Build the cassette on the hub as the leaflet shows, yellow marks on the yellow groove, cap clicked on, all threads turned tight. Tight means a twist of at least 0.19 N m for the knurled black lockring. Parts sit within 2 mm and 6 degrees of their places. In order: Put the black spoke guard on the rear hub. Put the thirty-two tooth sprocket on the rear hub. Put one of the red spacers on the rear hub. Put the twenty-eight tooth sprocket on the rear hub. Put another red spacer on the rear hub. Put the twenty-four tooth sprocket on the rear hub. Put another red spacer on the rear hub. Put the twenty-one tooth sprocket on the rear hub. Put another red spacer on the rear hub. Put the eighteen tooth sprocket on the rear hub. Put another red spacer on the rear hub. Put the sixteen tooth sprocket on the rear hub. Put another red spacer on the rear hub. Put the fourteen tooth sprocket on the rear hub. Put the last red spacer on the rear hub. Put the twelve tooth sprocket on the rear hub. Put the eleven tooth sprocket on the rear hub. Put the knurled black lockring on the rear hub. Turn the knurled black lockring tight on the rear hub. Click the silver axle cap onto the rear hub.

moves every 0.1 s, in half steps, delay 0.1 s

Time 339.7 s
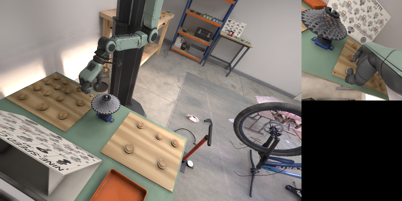C543 R454645400500600500452500412017t523531629i523582631m508552590r487548580e520582494

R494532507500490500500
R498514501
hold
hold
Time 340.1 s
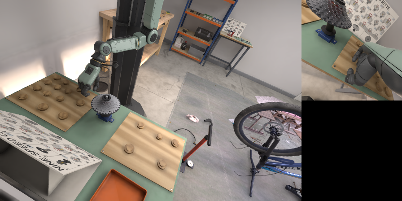C543 R452652402500600499460500408017t523531629i523582631m508552590r487548580e520582492

hold
hold
R484500504
R467500505
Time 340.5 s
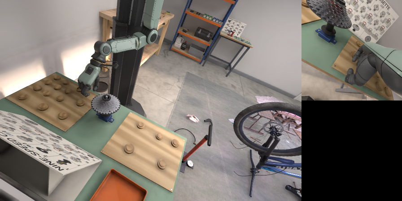C543 R452652402500600500460500408017t523531629i523582631m508552590r487548580e520582492

R459500507502500501500
R459498507502498501500
R462498508
R467498507
